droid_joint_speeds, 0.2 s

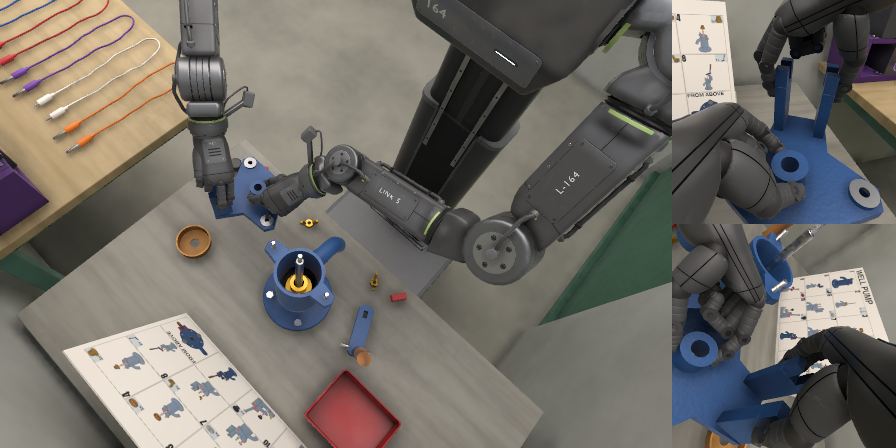R joints 36 63 -72 108 55 -30 -17, 440 -218 214, 18 -9 -98, 47 88 0, 53, tips 12 7 105, 19 73 105, 4 72 105, -9 36 47, -18 35 43. L joints 39 7 -102 85 -19 -49 140, 376 -183 170, 3 -69 -72, -100 -4 0, 13, tips 11 -23 103, 12 -60 105, 5 -38 52, -9 -36 47, -18 -35 43. Torso joints 898. Base. Camera 616 144 962, -34 -20 -92, -68 73 9

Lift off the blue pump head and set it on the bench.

[-0.10, -0.19, -0.08, -0.32, -0.04, 0.20, -0.11, 0.52, 0.000, 0.000, 0.000, 0.000, 0.000, 0.000, 0.000, 0.000, 0.000, 0.000, 0.000, 0.000, 0.000, 0.000, 0.000, -0.18, -0.12, 0.02, -0.47, -0.30, 0.28, 0.21, 1.00, 0.000, 0.000, 0.000, 0.000, 0.000, 0.000, 0.000, 0.000, 0.000, 0.000, 0.000, 0.000, 0.000, 0.000, 0.000, 0.002, 0.000, 0.000, 0.00]
